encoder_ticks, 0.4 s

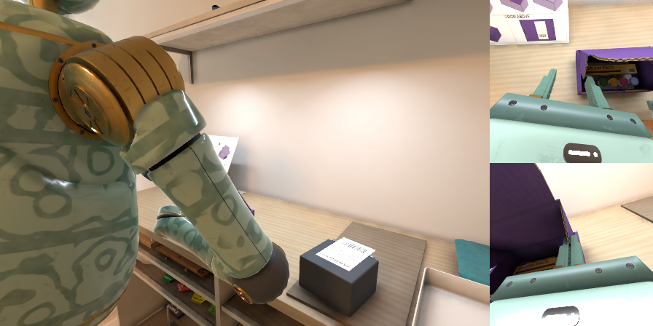R joints 34 23 -81 111 -21 -104 123, 469 -70 97, 99 -7 -14, -8 -100 -4, 2. L joints 78 49 -98 141 50 -106 112, 445 163 150, 72 -4 -69, -23 -96 -18, 56. Torso joints 284. Base. Camera -89 -533 394, 78 58 -21, 59 -80 -1
2438,2312,1125,3310,1804,863,3446,2,2935,2608,936,3653,2614,837,3324,56,284,0,0,2048

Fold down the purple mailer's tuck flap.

2438,2312,1125,3308,1804,864,3448,0,3145,2639,983,3583,3010,950,2835,56,284,0,0,2048
